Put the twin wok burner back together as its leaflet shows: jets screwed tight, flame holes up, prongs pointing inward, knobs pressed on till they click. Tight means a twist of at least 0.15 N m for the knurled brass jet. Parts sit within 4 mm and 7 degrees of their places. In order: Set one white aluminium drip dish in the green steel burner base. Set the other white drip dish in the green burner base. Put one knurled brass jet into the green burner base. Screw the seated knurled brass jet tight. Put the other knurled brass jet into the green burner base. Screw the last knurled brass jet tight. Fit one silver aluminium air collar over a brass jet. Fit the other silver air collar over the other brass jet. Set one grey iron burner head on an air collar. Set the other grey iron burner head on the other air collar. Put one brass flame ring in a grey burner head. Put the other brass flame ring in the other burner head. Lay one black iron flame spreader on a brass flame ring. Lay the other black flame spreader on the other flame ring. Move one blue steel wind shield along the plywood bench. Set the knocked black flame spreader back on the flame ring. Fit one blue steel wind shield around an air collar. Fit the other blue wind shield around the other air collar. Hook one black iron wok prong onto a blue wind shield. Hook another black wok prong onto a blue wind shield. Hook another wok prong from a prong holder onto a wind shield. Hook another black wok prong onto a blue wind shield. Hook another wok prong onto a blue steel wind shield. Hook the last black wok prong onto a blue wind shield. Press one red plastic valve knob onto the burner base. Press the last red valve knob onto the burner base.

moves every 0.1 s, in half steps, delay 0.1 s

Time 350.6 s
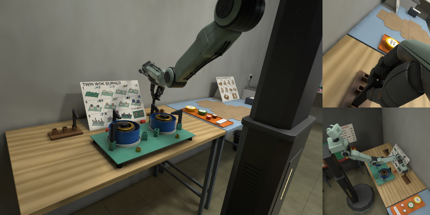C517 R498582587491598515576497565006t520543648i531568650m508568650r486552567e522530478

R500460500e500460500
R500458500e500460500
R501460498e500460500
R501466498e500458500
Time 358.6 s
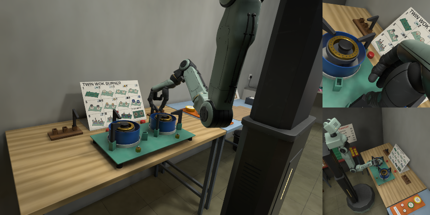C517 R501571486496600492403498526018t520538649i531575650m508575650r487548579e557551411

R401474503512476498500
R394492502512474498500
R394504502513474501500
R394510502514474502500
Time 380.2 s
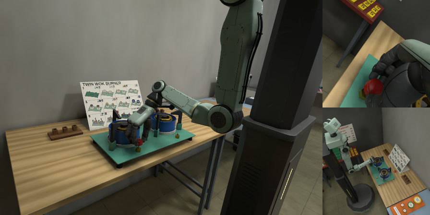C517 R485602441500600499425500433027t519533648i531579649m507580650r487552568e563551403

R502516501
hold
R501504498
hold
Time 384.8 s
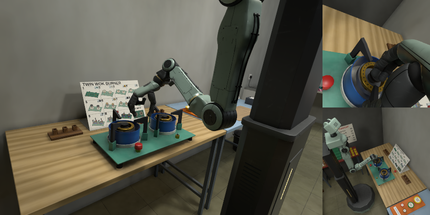C517 R485575465500600499401500488052t520521648i530591650m508592650r487548579e558551407

R497496547502536501500
R497498547500536500500
R497500547500536500500
R499502548503536499500
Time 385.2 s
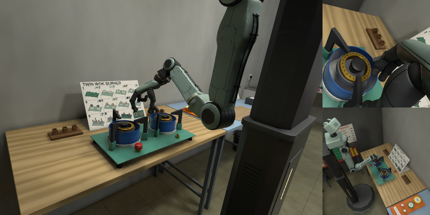C517 R484574475499600499401500517052t520521648i530591650m508592650r487548579e557551409

R499502548503536499500
R497504547502536501500
R497504547502536501500
R497504547503536499500
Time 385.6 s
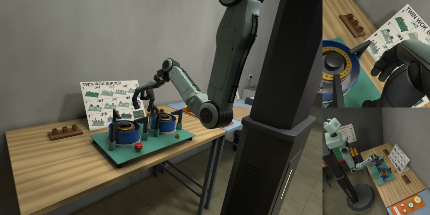C517 R484575486499600499410500544052t520521648i530591650m508592650r487548579e556551411

R497506547503536499500
R497506547502536501500
R497504547500536500500
R497504547501536498500
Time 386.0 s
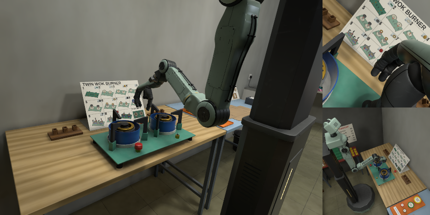C517 R483576497499600500426500567052t520521648i530591650m508592650r487548579e554551413

R497504547503534499500
R497504547502534501500
R498506545500536500500
R497506547501536498500
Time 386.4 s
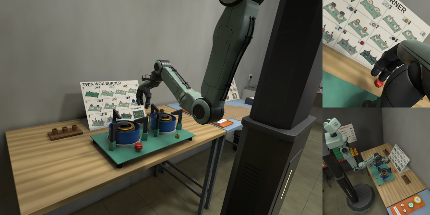C517 R483577508499600499447500585052t520521648i530591650m508592650r487548579e551550418

R497506547503536499500
R497506547502536501500
R499508548500536500500
R499510548501536498500
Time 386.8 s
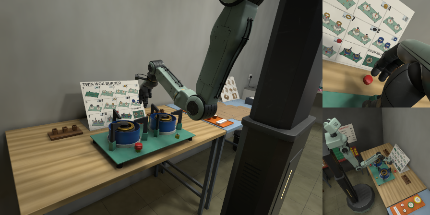C517 R482579518499600500472500596052t520521648i530591650m508592650r487548579e546549425

R497514547503536499500
R497516547503536499500
R497518547500536500500
R497520547500536500500
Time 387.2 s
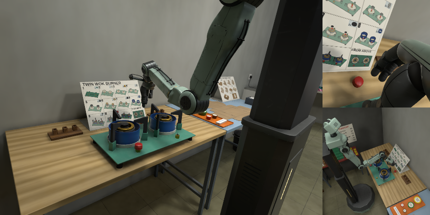C517 R482582529500600500501500600052t520521648i530591650m508592650r487548579e539547432

R497524547501536498500
R497532547503534499500
R497540547502534501500
R499552543500532500500
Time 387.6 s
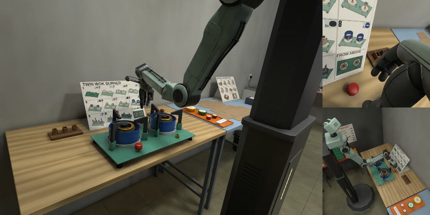C517 R481589539500600500528500596052t520521648i530591650m508592650r487548579e532542441

R499562539501530498500
R499566528503522499500
R499566517502512501500
R500550504
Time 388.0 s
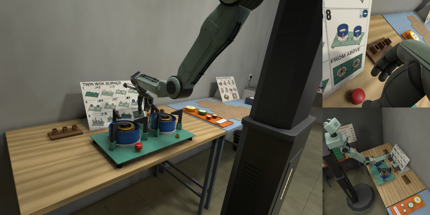C517 R481602547500600500546500589052t520521648i530591650m508592650r487548579e524537450

R500522500
R501504498502500501500
hold
hold
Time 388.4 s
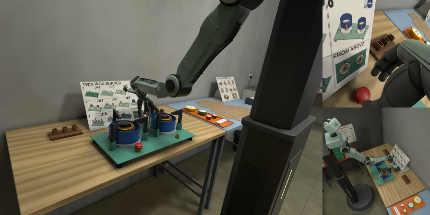C517 R481607548500600501547500588052t520521648i530591650m508592650r487548579e523535452

R500510500
R499524502
R499536502498500499500
R500544500
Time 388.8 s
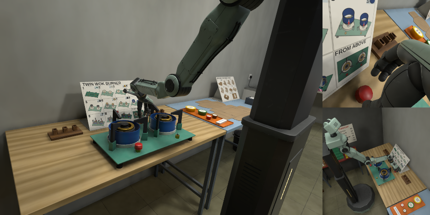C517 R481611548500600500547500588052t520521648i530591650m508592650r487548579e523535452

R500542500
R500536500
R500522500
hold
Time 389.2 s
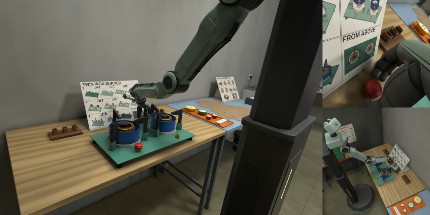C517 R481619548500600500547500588052t520521648i530591650m508592650r487548579e521532455

R500500500
hold
R500500500500502500500
Rt500503500i500497500m500496500
Rt500505500i500496500m500495500
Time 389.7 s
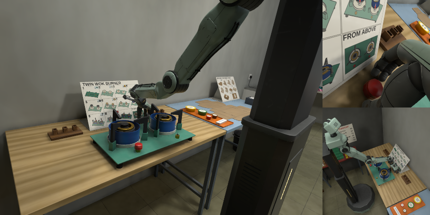C517 R481620548500600500548500588052t520521648i530591650m508592650r487548579e520532456

Ri500496500
Rt500504500i500496500m500495500
Rt500503500i500496500m500495500
Rt500503500i500496500m500495500
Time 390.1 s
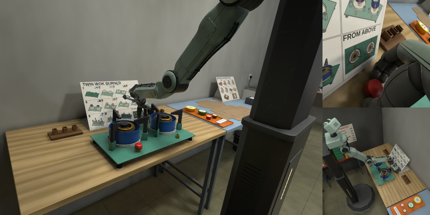C517 R481620548500600500548500588042t520525648i530587650m508586650r487548579e520532456

Rt499503500i500496500m500495500
Rt499503500i500496500m500495500
Rt500504500i500496500m500495500
Rt500499500i500496500m500501500
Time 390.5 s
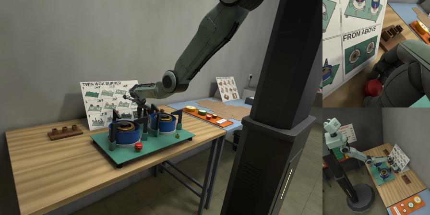C517 R481620548500600500548500588033t519528648i530581650m508580650r487548579e520532456

Ri500496500m500501500
Ri500496500
Rt500505499i500499499m500497499
Rt501512498i500497499m500494498r500500497
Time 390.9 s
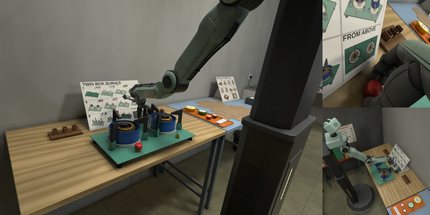C517 R481620548500600500548500588033t519527649i530577650m508580650r487548579e520532456

Rt501514498m500494498r500500496
Ri499495499m500494498
Rt501514497i499493498m500493497r500500497
Rt501516496i499492498m500491497r500500497
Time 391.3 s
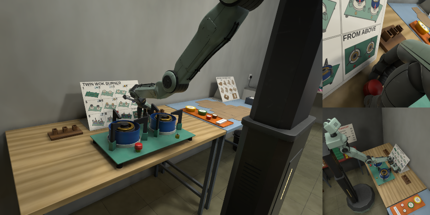C517 R481620548500600500548500588029t520531648i531578650m508579650r487548576e520532456

R500482500r500500497
R500456500t501518496i499491498m499490497r500501497
R503430497r500501497
R504412495t501521494i498490497m499488496r500501497
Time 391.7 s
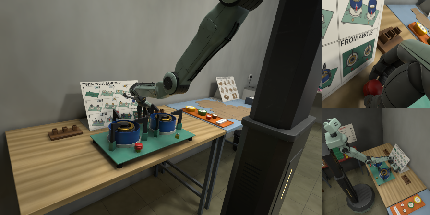C517 R481615548500600500548500588028t520531648i531577650m508579650r487549572e521533454

R508404492500502500500t502525493i498488496m500487495r500501497
R512400488
R518400479498504499500r500501498
R526404470498508499500r500502499
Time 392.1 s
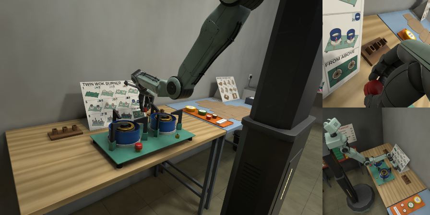C517 R482594546499600501549500587027t520531648i531576649m508578650r487550569e525537449

R537412459498512499500
R547426446499514497500
R556446437499516497500
R564466427496518498500
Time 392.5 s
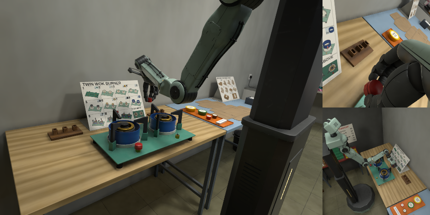C517 R490575537499600501556499583027t520531648i531576649m508578650r487552568e529541444

R568484423496518498500
R570502424499518497500
R571514422499520497500
R569522421496520498500
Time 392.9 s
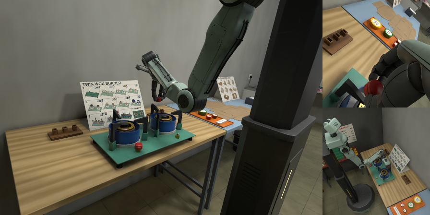C517 R505570521499600501566500575027t520531648i531576649m508578650r487552568e538547432

R568528423496520498500
R567534425498520499500
R567542426498518499500
R563550429499518497500
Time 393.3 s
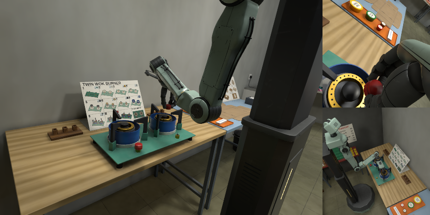C517 R520576503499600501577500564027t520531648i531576649m508578650r487552568e550550418

R556560437499516497500
R547574446498514499500
R536580461498510499500
R520574478
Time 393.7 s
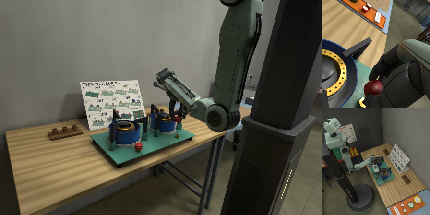C517 R533589489500600500584500554027t520531648i531576649m508578650r487552568e562551403

R508552491500502500500
R502522496500502500500
hold
hold
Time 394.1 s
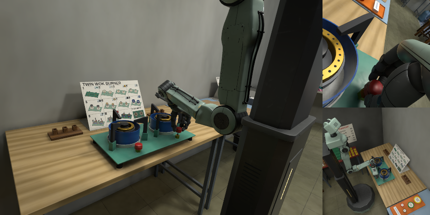C517 R536601486500600500585500552027t520531648i531576649m508578650r487552568e565550399

hold
hold
R499508502
R496516505
R497518503t501524493i499490497
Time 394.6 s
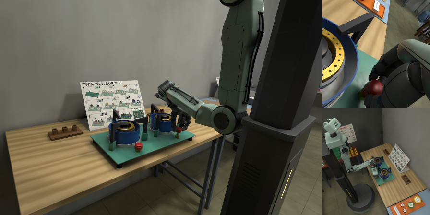C517 R535602486500600500585500552027t520531648i531576649m508578650r487552568e565550400

R499516502
R500510500
hold
hold
